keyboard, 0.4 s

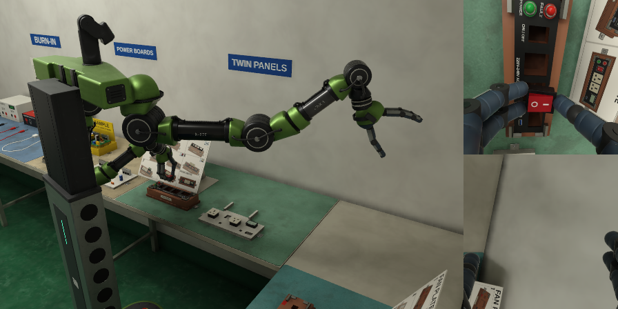R 498 464 1159, 81 58 -11, 58 -81 -8, 126, tips 0 -75 146, 12 73 146, -12 74 147. L -322 885 1758, 13 99 6, 56 -12 82, 26, tips 0 21 145, 12 -21 147, -12 -22 146. Base. Camera 1831, -1 41 91, 100 2 0

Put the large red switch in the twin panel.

L> a32 f27 w23 k3 j5 x15
